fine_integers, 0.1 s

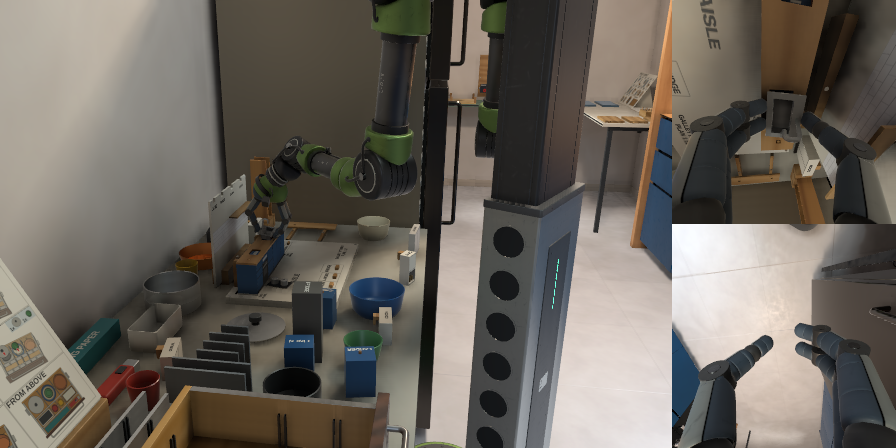R 172 -618 150, 0 0 -100, 88 48 0, 23, tips 0 -21 146, 12 20 147, -12 20 147. L 545 131 122, 19 -2 -98, 85 51 15, 36, tips 0 27 146, 12 -26 147, -12 -27 147. Base. Camera -543 1169 640, 60 -73 -32, -77 -63 0
17198,-61846,14996,-15974,-27020,18,2341,0,-2065,14555,1151,1997,14672,-1151,1976,14669,54456,13107,12162,14704,25755,1048,3649,0,2715,14568,1151,-2609,14668,-1151,-2677,14674,0,0,0

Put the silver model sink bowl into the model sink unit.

17204,-61845,14995,-15975,-27021,14,2383,0,-2088,14562,1152,2031,14682,-1152,2000,14692,54197,13144,12060,14711,25746,1052,3242,0,2525,14492,1152,-2412,14618,-1152,-2464,14601,-2,5,-1
